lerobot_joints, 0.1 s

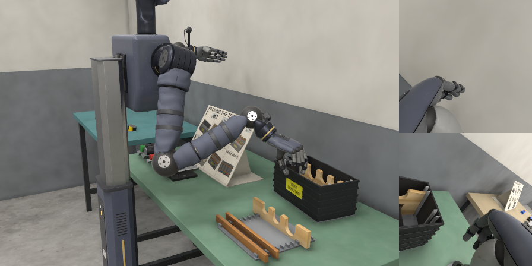R joints -18 13 37 130 2 -77 29, 344 -516 192, 15 -14 -98, 59 -78 20, 22, tips 15 21 124, 15 73 125, 6 44 74, -10 40 66, -22 39 60. L joints 20 35 13 132 38 -71 92, 548 285 510, 68 -69 -24, -72 -70 -1, 96, tips 15 12 123, 21 -106 124, 4 -106 125, -13 -107 122, -28 -104 102. Torso joints 879. Base. Camera -469 -1413 637, 45 86 -26, 89 -46 -1
{"right_j1.pos": -18.4, "right_j2.pos": 13.1, "right_j3.pos": 36.9, "right_j4.pos": 130.2, "right_j5.pos": 1.6, "right_j6.pos": -76.8, "right_j7.pos": 29.1, "right_grip.pos": 23, "right_thumb_x.pos": 14.8, "right_thumb_y.pos": 21.3, "right_thumb_z.pos": 123.9, "right_index_x.pos": 15.0, "right_index_y.pos": 72.6, "right_index_z.pos": 125.3, "right_middle_x.pos": 6.4, "right_middle_y.pos": 43.6, "right_middle_z.pos": 74.2, "right_ring_x.pos": -9.7, "right_ring_y.pos": 40.5, "right_ring_z.pos": 65.8, "right_little_x.pos": -21.5, "right_little_y.pos": 38.8, "right_little_z.pos": 59.7, "left_j1.pos": 20.1, "left_j2.pos": 34.6, "left_j3.pos": 12.7, "left_j4.pos": 132.0, "left_j5.pos": 37.5, "left_j6.pos": -71.4, "left_j7.pos": 92.1, "left_grip.pos": 100, "left_thumb_x.pos": 15.0, "left_thumb_y.pos": 12.0, "left_thumb_z.pos": 123.1, "left_index_x.pos": 21.1, "left_index_y.pos": -105.6, "left_index_z.pos": 124.2, "left_middle_x.pos": 4.0, "left_middle_y.pos": -106.2, "left_middle_z.pos": 125.3, "left_ring_x.pos": -12.6, "left_ring_y.pos": -106.9, "left_ring_z.pos": 121.5, "left_little_x.pos": -28.1, "left_little_y.pos": -104.4, "left_little_z.pos": 102.2, "t1.pos": 878.6, "forward.pos": 0.0, "left.pos": 0.0, "turn_left.pos": 0.0}

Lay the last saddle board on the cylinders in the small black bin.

{"right_j1.pos": -14.6, "right_j2.pos": 12.6, "right_j3.pos": 37.5, "right_j4.pos": 128.7, "right_j5.pos": -5.2, "right_j6.pos": -88.5, "right_j7.pos": 39.0, "right_grip.pos": 23, "right_thumb_x.pos": 14.9, "right_thumb_y.pos": 21.1, "right_thumb_z.pos": 123.9, "right_index_x.pos": 14.8, "right_index_y.pos": 72.5, "right_index_z.pos": 125.2, "right_middle_x.pos": 6.3, "right_middle_y.pos": 43.2, "right_middle_z.pos": 74.0, "right_ring_x.pos": -9.7, "right_ring_y.pos": 40.4, "right_ring_z.pos": 65.4, "right_little_x.pos": -21.3, "right_little_y.pos": 38.8, "right_little_z.pos": 59.7, "left_j1.pos": 20.0, "left_j2.pos": 34.6, "left_j3.pos": 12.7, "left_j4.pos": 132.0, "left_j5.pos": 37.6, "left_j6.pos": -71.4, "left_j7.pos": 92.1, "left_grip.pos": 100, "left_thumb_x.pos": 15.0, "left_thumb_y.pos": 12.0, "left_thumb_z.pos": 123.1, "left_index_x.pos": 21.1, "left_index_y.pos": -105.6, "left_index_z.pos": 124.2, "left_middle_x.pos": 4.0, "left_middle_y.pos": -106.2, "left_middle_z.pos": 125.3, "left_ring_x.pos": -12.6, "left_ring_y.pos": -106.9, "left_ring_z.pos": 121.5, "left_little_x.pos": -28.1, "left_little_y.pos": -104.4, "left_little_z.pos": 102.2, "t1.pos": 879.0, "forward.pos": 0.0, "left.pos": 0.0, "turn_left.pos": 0.0}
